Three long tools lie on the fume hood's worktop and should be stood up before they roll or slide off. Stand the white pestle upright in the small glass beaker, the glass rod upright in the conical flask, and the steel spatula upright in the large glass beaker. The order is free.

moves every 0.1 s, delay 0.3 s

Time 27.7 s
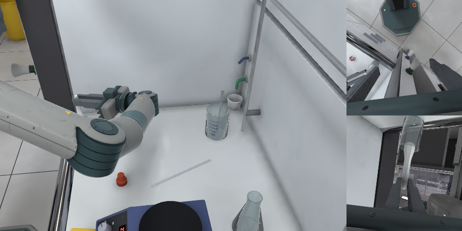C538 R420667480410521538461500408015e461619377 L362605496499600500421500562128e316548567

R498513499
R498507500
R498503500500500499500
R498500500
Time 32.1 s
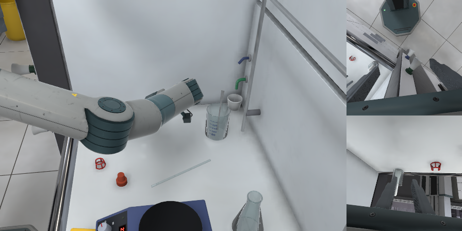C538 R465679463424564511486501401036e466611390 L362605496499600500421500562128e316548567

R568512470501476478500
R568512470502476478500
R568513470504477477500
R567512470506477477500
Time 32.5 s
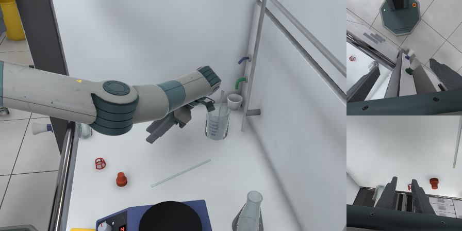C538 R487683454441580494512501401036e468607400 L362605496499600500421500562128e316548567

R562512473507478477500
R553510477508480478500
R537509485508484481500
R522507491507488485500
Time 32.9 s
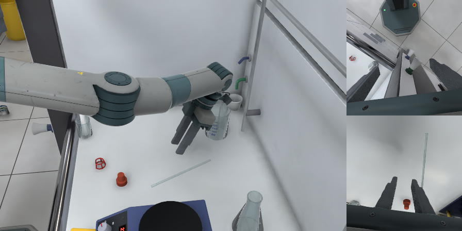C538 R509687444464592487537501407036e468604401 L362605496499600500421500562128e316548567

hold
R503501499502497495500
R500499501501499498500
hold
